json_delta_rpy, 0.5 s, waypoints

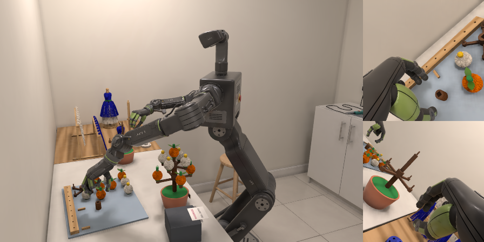R 554 -57 142, 27 56 -78, 18 77 61, 20, tips 15 29 124, 24 64 126, 7 65 125, -10 40 66, -22 39 60. L 395 601 98, 1 -1 -100, -85 -53 -1, 52, tips 15 -13 124, 24 -80 125, 6 -80 125, -10 -40 66, -21 -39 59. Base. Camera -263 1544 721, 29 -91 -29, -95 -30 -1

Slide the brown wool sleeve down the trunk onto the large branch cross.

{"right": {"position": {"x": 0.2, "y": 0.2, "z": -0.1}, "rotation": {"roll": 0.1, "pitch": 0.0, "yaw": 0.0}, "index": {"index_x": 0.0, "index_y": -0.5, "index_z": -0.5}, "middle": {"middle_x": 0.1, "middle_y": 0.1, "middle_z": 0.0}, "ring": {"ring_x": 0.0, "ring_y": 0.0, "ring_z": -0.5}, "little": {"little_x": 0.2, "little_y": 0.0, "little_z": 0.0}}, "left": {"position": {"x": 8.5, "y": -1.6, "z": -45.2}, "grip": 0.40, "thumb": {"thumb_x": 0.1, "thumb_y": -7.2, "thumb_z": 0.0}, "index": {"index_x": 0.0, "index_y": 8.5, "index_z": 0.0}, "middle": {"middle_x": 0.0, "middle_y": 6.9, "middle_z": 0.0}, "ring": {"ring_x": 0.0, "ring_y": 0.0, "ring_z": 0.2}, "little": {"little_x": 0.2, "little_y": 0.0, "little_z": 0.0}}}
